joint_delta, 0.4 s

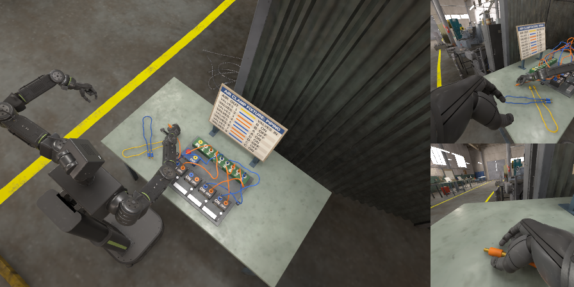R joints 52 -3 -82 37 11 -15 113, 645 107 4, 16 70 -69, 97 -22 0, 14, tips 13 21 104, 13 58 105, 6 36 62, -8 34 55, -18 33 50. L joints 59 108 -64 104 144 -59 -21, 374 419 315, -15 -55 -82, -97 26 0, 14, tips 12 -20 104, 13 -58 105, 5 -36 62, -8 -34 55, -18 -33 50. Torso joints 847. Base. Camera 52 -545 1652, 38 19 -90, 63 -77 10

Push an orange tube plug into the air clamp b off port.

R500497496489505510497499t500501500i500500500m500500499r500500499l499500500 L500500500500500500500501t500501500i500500500m500500500r500500500l500500500 B500500500
